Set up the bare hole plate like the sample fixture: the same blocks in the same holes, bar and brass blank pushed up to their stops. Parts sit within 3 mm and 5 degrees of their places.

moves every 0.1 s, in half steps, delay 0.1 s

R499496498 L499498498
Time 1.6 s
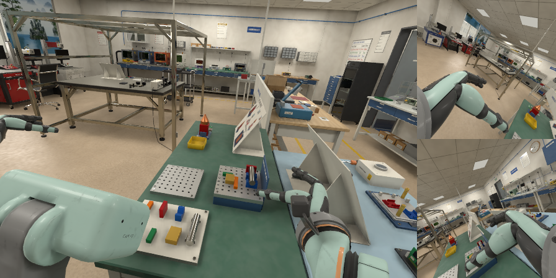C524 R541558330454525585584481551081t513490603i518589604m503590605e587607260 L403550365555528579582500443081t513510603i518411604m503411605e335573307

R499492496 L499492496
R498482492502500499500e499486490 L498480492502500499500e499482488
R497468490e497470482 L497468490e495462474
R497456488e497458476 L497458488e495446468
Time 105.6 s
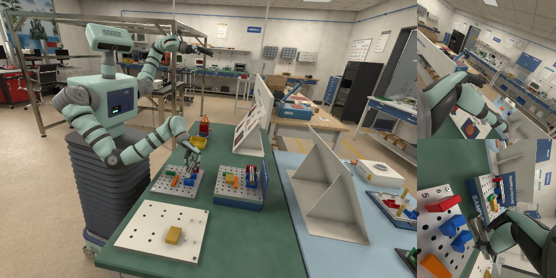C524 R491617430492585447599499484010t513523604i514552606m506538552e412612429 L497506538570528435432500427081t513510603i518411604m503411605e416504613

R495520507
R496512501
R497504500500500500500t504528488
R497500500
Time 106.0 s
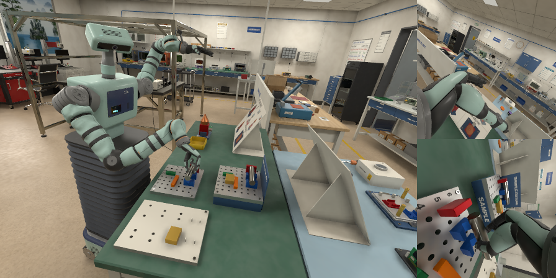C524 R491622432491585448599500483010t513523604i514552606m506538553e410613429 L497506538570528435432500427081t513510603i518411604m503411605e416504613

hold
hold
hold
R499498501
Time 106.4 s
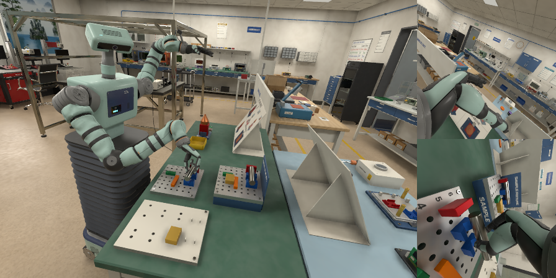C524 R491622432491585447599500483010t515523604i514552606m506538553e410613429 L497506538570528435432500427081t513510603i518411604m503411605e416504613

R497502503
R496504504500498500500
R497506503
R496506501
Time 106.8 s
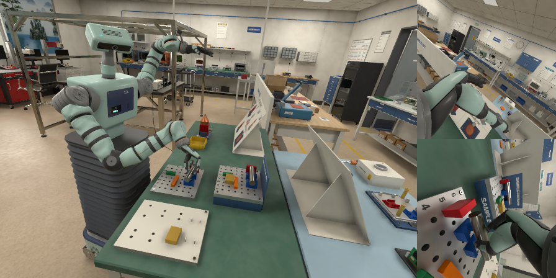C524 R491624432492585447599500484010t515523604i514552606m506538553e410613429 L497506538570528435432500427081t513510603i518411604m503411605e416504613

R497506500
R497506500
R497504500
R497502500
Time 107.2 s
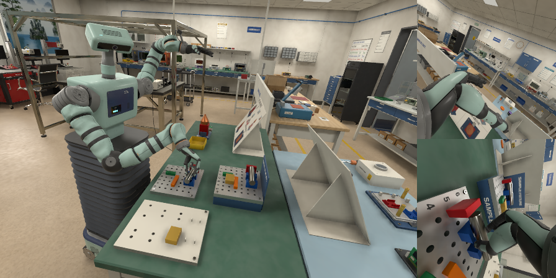C524 R491626432492585447599500484010t515523604i514552606m506538553e409614429 L497506538570528435432500427081t513510603i518411604m503411605e416504613

R497500500
hold
R497498500
hold
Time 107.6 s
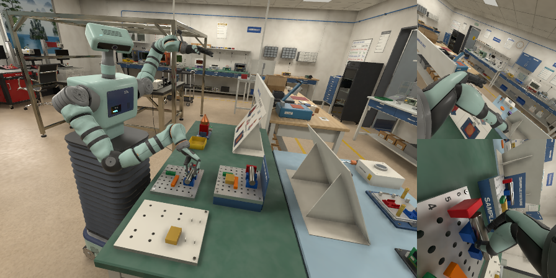C524 R491627432492585447599500484009t514523604i513553606m506538553e409614429 L497506538570528435432500427081t513510603i518411604m503411605e416504613

R497494500
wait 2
R497496500
R497498500t501520493i503478491
R496498498501500499500t500506499i501493498
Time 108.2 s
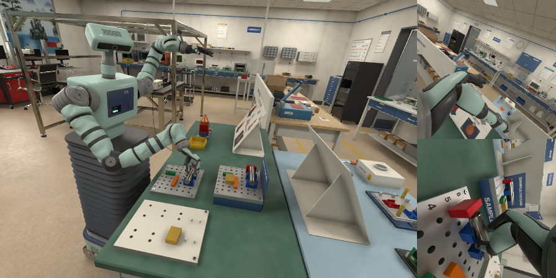C524 R491627433492585447599500484009t514523604i513553606m506538553e409614429 L497506538570528435432500427081t513510603i518411604m503411605e416504613

R496498498504500499500t500499500i499500500
R497498500506500500500t500499500i498501500
Rt500498500i499501500
R497494497504500499500t500498500i499501500
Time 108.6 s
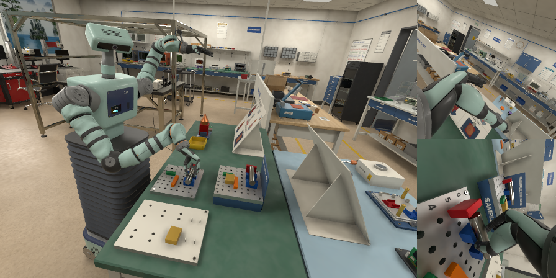C524 R491627433492586449599500484012t514522604i514555606m506538553e409614429 L497506538570528435432500427081t513510603i518411604m503411605e416504613

R497492497t500494500i499506499m500499502
R499488499t500495500i500507499m500499505
R497482500501500499500t499498500i500505499m500498506
R497474500503498497500i500501500m500499506
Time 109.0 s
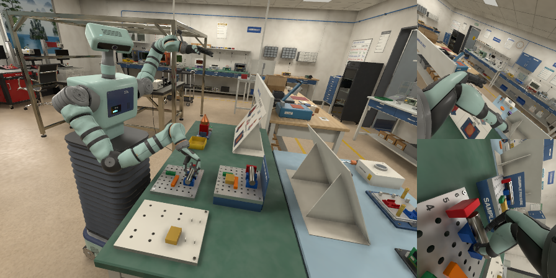C524 R491626432492587451599500484019t514517604i513560606m506537555e409614429 L497506538570528435432500427081t513510603i518411604m503411605e416504613

R497468497506498495500t499501500m500500505
R496458493510498488500
R496458484513496482500
R497470462518494478500
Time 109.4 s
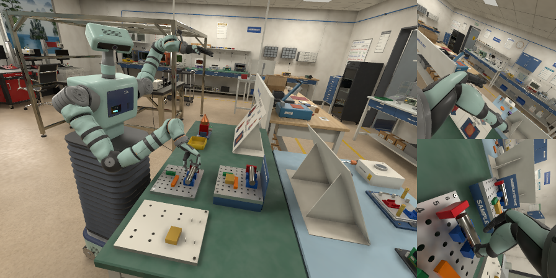C524 R491619432498589455599495486019t513517604i513561606m506536561e409614428 L497506538570528435432500427081t513510603i518411604m503411605e416504613

R498482442522494477500
R500492432524494475500m500500501e453496432
R500500432522494474500
R499516446521494475500
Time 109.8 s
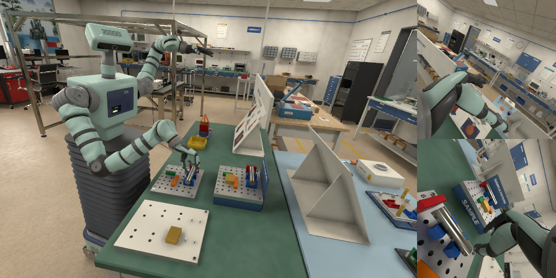C524 R492616422515594470597480488019t513517604i513561606m506536562e401614417 L497505538570528435432500427081t513510603i518411604m503411605e416504613

R497532465519494479500
R498536489513496485500
R500532506507498490500
R501518518
